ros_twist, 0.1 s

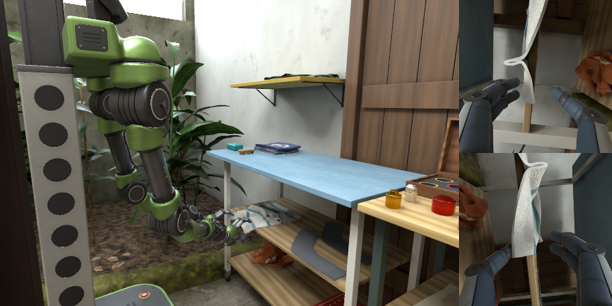R 640 48 476, 99 16 4, -4 0 100, 45, tips 0 -32 145, 12 30 147, -12 30 146. L 656 215 452, 96 -26 4, 4 -1 -100, 50, tips 0 34 146, 12 -33 146, -12 -33 146. Base. Camera -135 -959 1073, 55 82 -18, 83 -55 0

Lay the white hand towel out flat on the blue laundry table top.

right_twist: {linear: {x: -0.004, y: 0.000, z: -0.004}, angular: {x: 0.00, y: 0.01, z: -0.04}}
right_gripper: {position: 0.035}
right_thumb: {thumb_x: 0.000, thumb_y: 0.000, thumb_z: 0.000}
right_index: {index_x: 0.000, index_y: 0.000, index_z: 0.000}
right_middle: {middle_x: 0.000, middle_y: 0.000, middle_z: 0.000}
left_twist: {linear: {x: 0.001, y: 0.000, z: 0.011}, angular: {x: 0.00, y: 0.00, z: 0.00}}
left_gripper: {position: 0.040}
left_thumb: {thumb_x: 0.000, thumb_y: 0.000, thumb_z: 0.000}
left_index: {index_x: 0.000, index_y: 0.000, index_z: 0.000}
left_middle: {middle_x: 0.000, middle_y: 0.000, middle_z: 0.000}
cmd_vel: {linear: {x: 0.000, y: 0.000}, angular: {z: 0.00}}
